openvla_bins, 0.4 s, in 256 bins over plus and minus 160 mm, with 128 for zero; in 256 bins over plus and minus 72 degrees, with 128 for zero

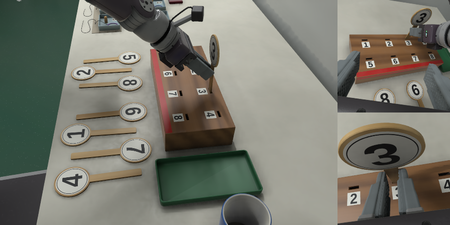R 89 -102 741, 70 45 55, 14 67 -73, 17. L -115 -306 785, 80 60 9, -28 49 -82, 94. Camera 550, 0 -74 -67

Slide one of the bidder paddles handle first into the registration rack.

128 134 134 128 128 128 0 128 128 128 128 128 128 255
